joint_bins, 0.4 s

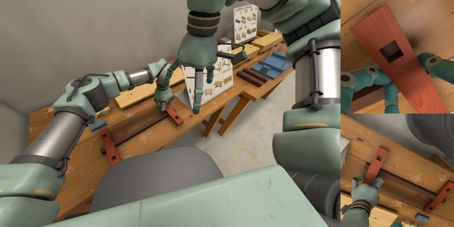R joints 112 35 -73 120 -107 132 112, 352 -137 326, 0 0 -100, -37 93 0, 142, tips 0 -82 147, 71 41 147, -71 41 147. L joints 84 -2 -93 67 -128 102 -30, 540 -76 50, 3 1 -100, 39 -92 1, 28, tips 0 36 146, 5 -14 140, -7 -13 140. Torso joints 330. Base. Head -12 52. Camera 100 -18 557, 59 -13 -79, -22 -98 0

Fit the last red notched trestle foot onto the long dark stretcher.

128 128 128 128 128 128 128 255 128 128 128 128 128 128 128 128 128 127 126 126 126 127 127 128 24 128 128 128 128 128 128 128 128 128 128 128 128 128 128 128
